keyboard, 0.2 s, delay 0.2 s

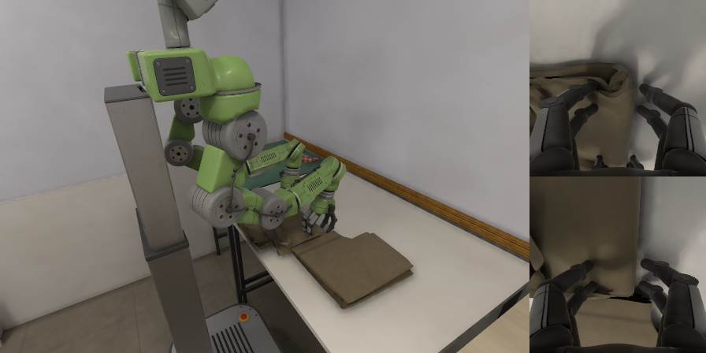R 162 660 853, -17 98 -1, 87 16 46, 66, tips 18 -41 147, 18 41 146, -18 40 146, -18 -41 146. L 71 659 1025, -11 99 -14, 88 16 45, 60, tips 18 38 147, 18 -38 147, -18 -38 147, -18 38 147. Base. Camera 684, -3 44 90, 100 6 0

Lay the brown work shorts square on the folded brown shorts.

R> a1 f4 s1 L> f2 s1
